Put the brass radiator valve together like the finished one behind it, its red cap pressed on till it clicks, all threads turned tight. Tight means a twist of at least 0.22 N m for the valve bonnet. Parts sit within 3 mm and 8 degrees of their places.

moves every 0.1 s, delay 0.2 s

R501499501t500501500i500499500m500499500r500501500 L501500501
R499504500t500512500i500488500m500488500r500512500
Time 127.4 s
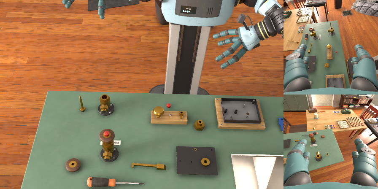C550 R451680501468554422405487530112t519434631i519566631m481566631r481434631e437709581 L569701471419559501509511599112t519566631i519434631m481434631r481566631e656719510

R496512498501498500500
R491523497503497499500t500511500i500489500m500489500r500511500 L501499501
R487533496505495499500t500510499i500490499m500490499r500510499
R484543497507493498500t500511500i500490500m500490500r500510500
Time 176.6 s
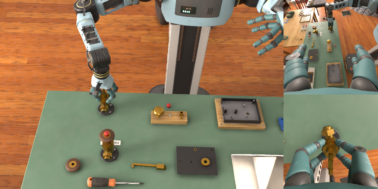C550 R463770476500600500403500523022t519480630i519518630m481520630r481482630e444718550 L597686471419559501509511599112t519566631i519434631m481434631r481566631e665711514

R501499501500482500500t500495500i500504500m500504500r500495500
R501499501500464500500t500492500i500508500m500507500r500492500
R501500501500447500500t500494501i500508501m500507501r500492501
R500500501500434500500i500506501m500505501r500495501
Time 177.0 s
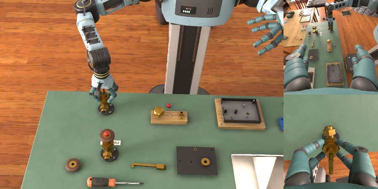C550 R463770476500600500400500507032t519475630i519523630m481524630r481477630e444718550 L597686471419559501509511599112t519566631i519434631m481434631r481566631e665711514

R500500501500428499500r500497501e500496499
R500499501500425499500
R500499501499424499500
R500499501499423500500
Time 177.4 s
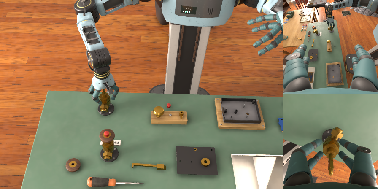C550 R463770476500600501420501440041t519471631i519529631m481529631r481471631e444717550 L597686471419559501509511599112t519566631i519434631m481434631r481566631e665711514

R501499502499423500500
R501499502500424500500
R500499501500424500500
R500499501500424500500
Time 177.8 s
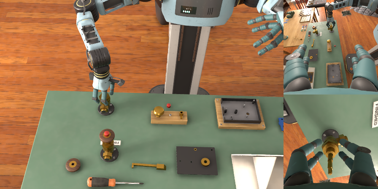C550 R463770476501600500489500401041t519471631i519529631m481529631r481471631e444717550 L597686471419559501509511599112t519566631i519434631m481434631r481566631e665711514

R500500501500423500500
R500500501500423500500e501497497
R500500501500423500500
R500499501499424500500
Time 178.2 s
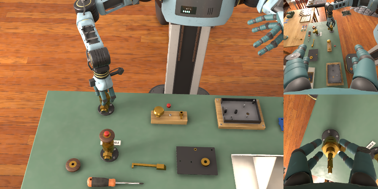C550 R463770476501600500564500423041t519471631i519529631m481529631r481471631e444717550 L597686471419559501509511599112t519566631i519434631m481434631r481566631e665711514

R501499501499424500500
R501499501499424500500
R501499501500424500500
R500499501500423500500
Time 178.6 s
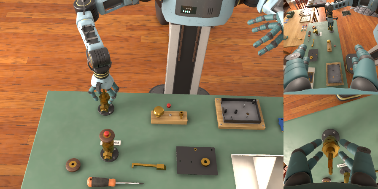C550 R463770476501600500600499492041t519471631i519529631m481529631r481471631e444717550 L597686471419559501509511599112t519566631i519434631m481434631r481566631e665711514

R500499501500427500500e500496499
R500499501499446500500
R500499501499468500500
hold
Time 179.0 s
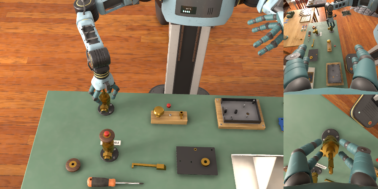C550 R463770476501600500578499563041t519471631i519529631m481529631r481471631e444716550 L597686471419559501509511599112t519566631i519434631m481434631r481566631e665711514

hold
hold
hold
R500499501500502500500t499505500i500494500m500494500r500506500
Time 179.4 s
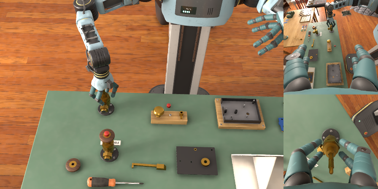C550 R463770476501600500569500572041t519471631i519529631m481529631r481471631e444716550 L597686471419559501509511599112t519566631i519434631m481434631r481566631e665711514

R500499502500504500500t499511500i500488500m500488500r500512500
R501499502500505500500t500511500i500488500m500488500r500512500
R501500501500507500500t500503500i500494499m500494499r500506499
R501500501500511500500t500510496i500485494m500484494r500515494
R501500501500519500500t500519491i500472486m500471485r500528486
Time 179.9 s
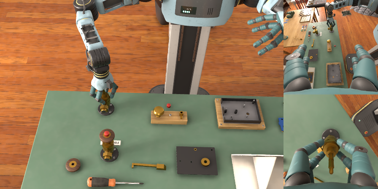C550 R463770476501600500572500570025t519479631i519520631m481521632r481480631e444716551 L597686471419559501509511599112t519566631i519434631m481434631r481566631e665711514

R500499501500536500500t500524488i500467481m500465480r500533481
R501499501500554500500t500523489i500468482m500466481r500532482
R501499501501567500500t500522490
R501498501501574500500r500531483
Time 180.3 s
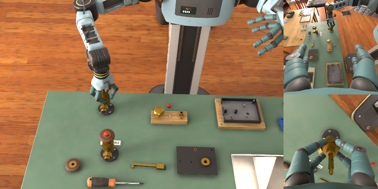C550 R463770476501600500586499551021t519481630i519518630m481519630r481482630e444716551 L597686471419559501509511599112t519566631i519434631m481434631r481566631e665711514

R501498501501576500500
R501498502500577500500
R501498502500578501500e501500498
R501498501500578500500
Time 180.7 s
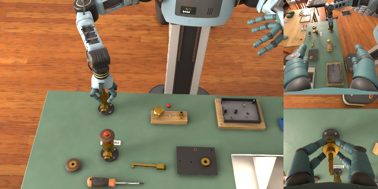C550 R463770476501600500597499477021t520481630i519518630m481519630r481483630e444717550 L597686471419559501509511599112t519566631i519434631m481434631r481566631e665711514

R501498501501578500500
R501498501500578500500
R501499501500578500500
R502498501500578500500e501500498
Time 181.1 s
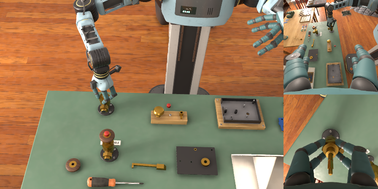C550 R463770476501600500550500413021t520481630i519518630m481519630r481483630e444717550 L597686471419559501509511599112t519566631i519434631m481434631r481566631e665711514

R501498501500578500500
R501498501501578500500
R501498501500578500500
R501499501500575500500
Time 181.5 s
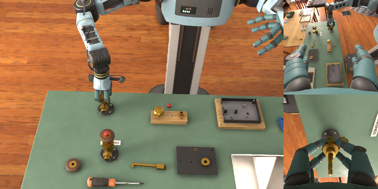C550 R463770476500600500471500404021t520481630i519518630m481519630r481482630e444717550 L597686471419559501509511599112t519566631i519434631m481434631r481566631e665711514

R501498501500563500500
R501498500500547499500
R501498500500529499500
hold
